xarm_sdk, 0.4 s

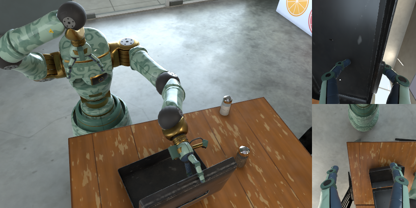R 357 -13 1036, 0 0 -100, 0 100 0, 83, tips 0 -50 96, 0 49 97. L 734 178 949, 96 5 -28, 28 3 96, 48, tips 0 31 97, 0 -28 97. Camera 979 -5 1509, -66 22 -72, 32 95 0
right.set_servo_cartesian([357.5, -13.0, 1035.9, -179.8, -0.2, -179.9])
right.set_gripper_position(850)
right.move_thumb(0.0, -49.5, 96.4)
right.move_index(0.0, 49.0, 96.9)
left.set_servo_cartesian([733.6, 178.4, 948.7, 106.1, 1.1, 93.3])
left.set_gripper_position(486)
left.move_thumb(0.0, 30.6, 96.6)
left.move_index(0.0, -27.9, 97.3)

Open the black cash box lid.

right.set_servo_cartesian([357.6, -13.0, 1035.7, -179.8, -0.2, -179.9])
left.set_servo_cartesian([744.2, 179.5, 958.6, 104.7, 0.9, 93.2])
left.set_gripper_position(487)
left.move_thumb(0.0, 29.5, 95.8)
left.move_index(0.0, -28.6, 97.2)
